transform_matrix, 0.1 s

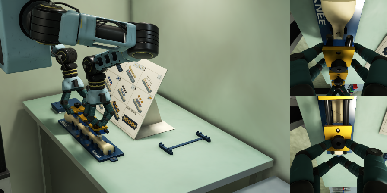R 299 -40 110, 0 -9 -100, 100 -2 0, 20, tips 19 -18 130, 19 18 131, -19 6 126, -19 -6 126. L 298 170 85, 1 -34 -94, 100 1 1, 47, tips 19 32 131, 19 -31 131, -19 -31 130, -19 31 130. Base. Camera -315 -1367 795, 48 79 -37, 85 -52 0
right matrix: 0.025 1.000 0.000 0.299 0.996 -0.025 -0.085 -0.040 -0.085 0.002 -0.996 0.110; gripper: 0.020; thumb: 0.019 -0.018 0.130; index: 0.019 0.018 0.131; middle: -0.019 0.006 0.126; ring: -0.019 -0.006 0.126
left matrix: -0.006 1.000 0.007 0.298 0.941 0.008 -0.339 0.170 -0.339 0.005 -0.941 0.085; gripper: 0.047; thumb: 0.019 0.032 0.131; index: 0.019 -0.031 0.131; middle: -0.019 -0.031 0.130; ring: -0.019 0.031 0.130
base: 0.000 0.000 0.000

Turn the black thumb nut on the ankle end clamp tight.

right matrix: 0.042 0.999 -0.003 0.299 0.995 -0.042 -0.086 -0.039 -0.086 0.001 -0.996 0.110; gripper: 0.005; thumb: 0.019 -0.002 0.124; index: 0.019 -0.007 0.119; middle: -0.019 -0.005 0.121; ring: -0.019 0.005 0.121
left matrix: -0.006 1.000 0.008 0.298 0.941 0.008 -0.338 0.170 -0.338 0.005 -0.941 0.086; gripper: 0.031; thumb: 0.019 0.022 0.129; index: 0.019 -0.016 0.127; middle: -0.019 -0.014 0.127; ring: -0.019 0.015 0.127
